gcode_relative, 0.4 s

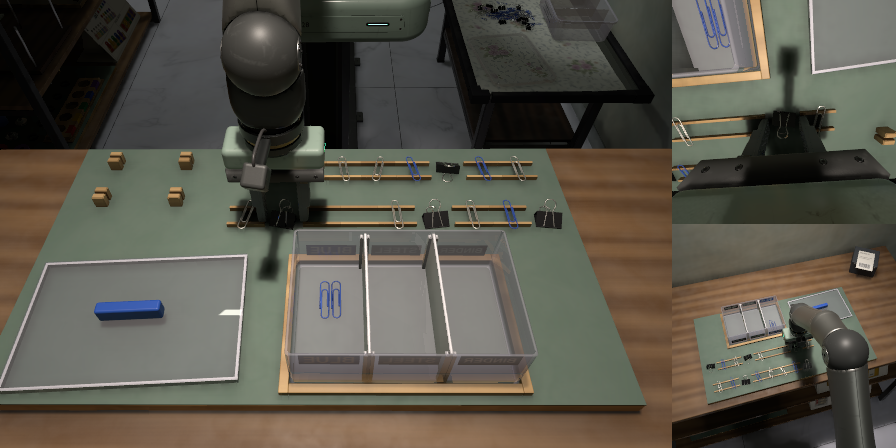R 596 -30 36, 0 0 -100, 0 -100 0, 42. Camera 1021 41 519, -64 0 -77, 0 100 0

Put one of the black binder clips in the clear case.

G91 G1 X0.5 Y0.0 Z-0.6 A0.0 B0.0 C0.0 S2.3
